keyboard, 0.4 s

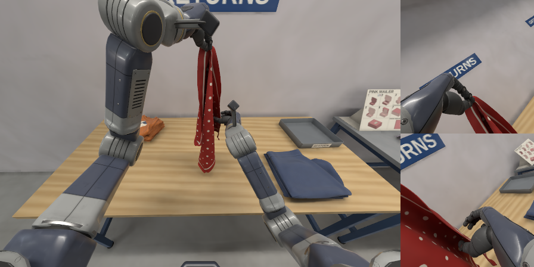R 85 324 497, -57 34 75, 80 0 60, 34, tips 15 22 125, 24 72 126, 6 71 125, -10 40 66, -22 39 60. L 20 54 458, 34 67 66, -30 74 -60, 0, tips 13 -41 124, 23 -43 123, 9 -53 126, -10 -43 56, -22 -42 51. Base. Head 0 40. Camera 1465, 0 65 76, 100 0 0

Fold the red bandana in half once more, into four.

R> d1 f14 s1 e1
